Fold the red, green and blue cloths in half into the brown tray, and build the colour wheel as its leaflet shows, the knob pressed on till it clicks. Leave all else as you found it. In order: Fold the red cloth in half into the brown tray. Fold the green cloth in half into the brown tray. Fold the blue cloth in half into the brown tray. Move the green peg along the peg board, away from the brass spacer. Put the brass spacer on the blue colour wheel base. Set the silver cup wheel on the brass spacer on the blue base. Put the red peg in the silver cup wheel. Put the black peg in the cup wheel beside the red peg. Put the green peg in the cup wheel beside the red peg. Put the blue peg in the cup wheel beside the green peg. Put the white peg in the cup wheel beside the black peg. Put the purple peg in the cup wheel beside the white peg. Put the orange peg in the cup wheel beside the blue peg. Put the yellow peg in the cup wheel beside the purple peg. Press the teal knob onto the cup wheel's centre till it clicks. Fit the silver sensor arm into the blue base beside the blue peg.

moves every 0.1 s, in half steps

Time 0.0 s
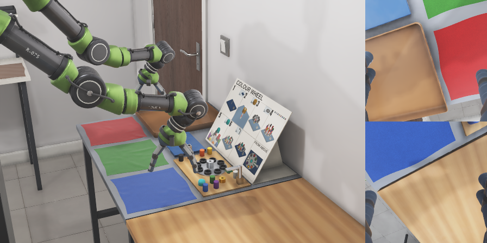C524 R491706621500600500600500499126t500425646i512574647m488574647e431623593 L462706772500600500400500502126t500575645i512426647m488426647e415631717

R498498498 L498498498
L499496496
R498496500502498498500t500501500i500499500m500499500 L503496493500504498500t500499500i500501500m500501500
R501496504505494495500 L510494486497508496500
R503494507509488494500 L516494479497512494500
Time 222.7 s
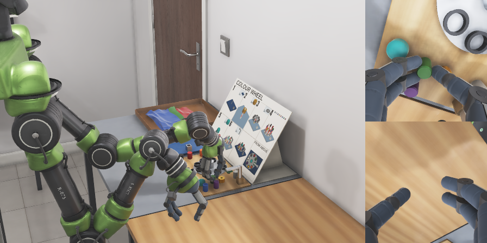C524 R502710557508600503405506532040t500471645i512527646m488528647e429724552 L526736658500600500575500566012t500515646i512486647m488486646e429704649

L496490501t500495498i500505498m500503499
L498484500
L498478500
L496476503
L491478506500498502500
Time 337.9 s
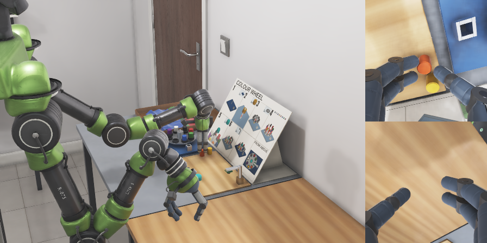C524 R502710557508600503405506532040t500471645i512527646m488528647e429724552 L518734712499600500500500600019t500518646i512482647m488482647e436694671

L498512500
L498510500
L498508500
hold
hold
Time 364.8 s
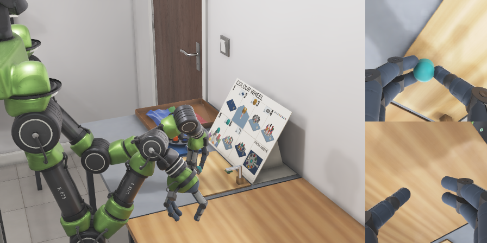C524 R502710557508600503405506532040t500471645i512527646m488528647e429724552 L513731666500600500559500580017t500516645i512482647m488483647e423709652

L492424536
L489448551498496502500
L485470562498496502500
L483488574496496503500
L481494585496494503500
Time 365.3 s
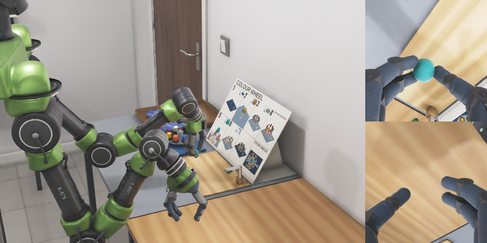C524 R502710557508600503405506532040t500471645i512527646m488528647e429724552 L510719677498600498557502582017t500516645i512482647m488483647e427706657

L479496595
L478496602498494502500
L477496604498496502500
L479496604498496502500
L478498600498496502500
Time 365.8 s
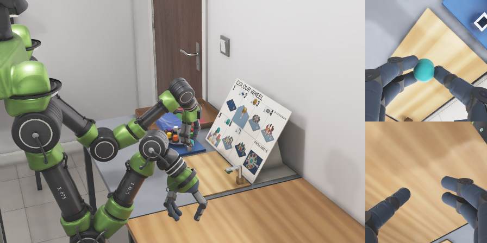C524 R502710557508600503405506532040t500471645i512527646m488528647e429724552 L506718698496600496554505584017t500516645i512482647m488483647e426705667

L479498595498496502500
L479500593498494502500
L481500593
L481500593500496502500
L480500591498496502500t500489497i500513496
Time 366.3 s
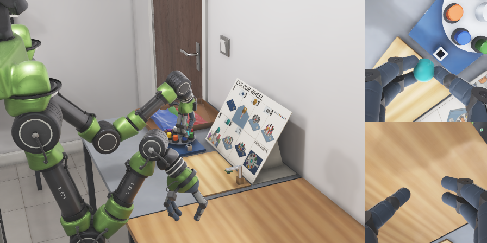C524 R502710557508600503405506532040t500471645i512527646m488528647e429724552 L502719719495600495551507585017t500516645i512482647m488483647e426702677

L480500591498494502500
L480500591498494502500
L480502589
L481504585
L484506568500498500500
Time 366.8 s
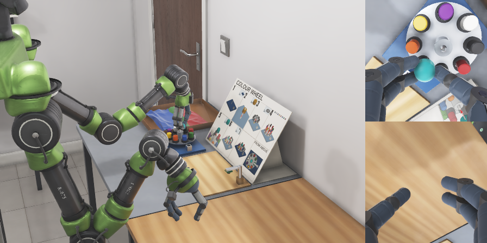C524 R502710557508600503405506532040t500471645i512527646m488528647e429724552 L498719739493600493548510587017t500517646i512483647m488484646e426698687

L489510549
L493512526
L496512511
L498508500
hold
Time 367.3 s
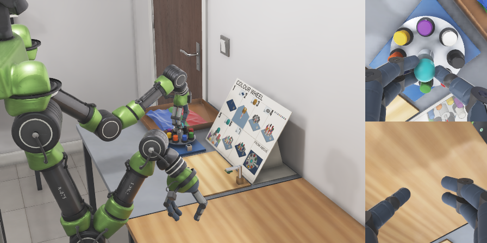C524 R502710557508600503405506532040t500471645i512527646m488528647e429724552 L496722746493599493548510587017t500517646i512483647m488484646e425697690

L498500498
hold
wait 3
L497498496502500500500
L497500494506500497500
L495500495507500497500t500487495i500511496
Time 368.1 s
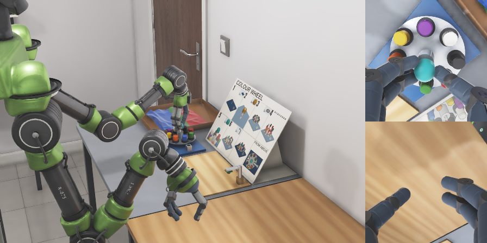C524 R502710557508600503405506532040t500471645i512527646m488528647e429724552 L496722745493600494548508587017t500517646i512483647m488484646e424698689

L495502495509500494500
L495502497
L497504496504500497500
L498504498
L498506498
